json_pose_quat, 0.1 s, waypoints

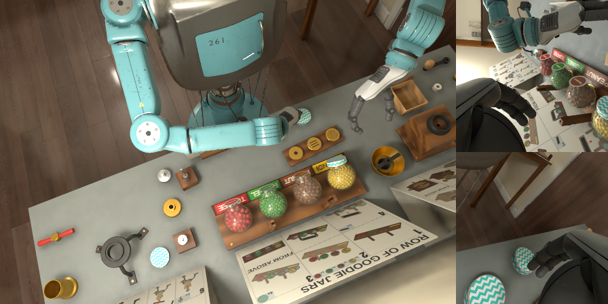R 375 68 920, 2 4 -100, -45 89 3, 68, tips 15 5 125, 21 89 126, 4 89 126. L 511 220 1112, 64 -3 -77, 5 100 0, 68, tips 16 -5 124, 21 -88 125, 4 -89 125. Base. Camera 716 -198 1853, -34 8 -94, 37 93 -6
{"right": {"position": [0.375, 0.068, 0.920], "rotation": [0.013, -0.231, 0.973, 0.017], "gripper": 0.068, "thumb": [0.015, 0.005, 0.125], "index": [0.021, 0.089, 0.126], "middle": [0.004, 0.089, 0.126]}, "left": {"position": [0.511, 0.220, 1.112], "rotation": [0.340, 0.023, 0.940, -0.010], "gripper": 0.068, "thumb": [0.016, -0.005, 0.124], "index": [0.021, -0.088, 0.125], "middle": [0.004, -0.089, 0.125]}, "base": [0.000, 0.000, 0.000]}

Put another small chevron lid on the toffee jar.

{"right": {"position": [0.354, 0.059, 0.885], "rotation": [0.001, -0.257, 0.966, 0.004], "gripper": 0.069}, "left": {"position": [0.511, 0.219, 1.112], "rotation": [0.340, 0.024, 0.940, -0.009], "gripper": 0.069, "thumb": [0.015, -0.005, 0.124]}}
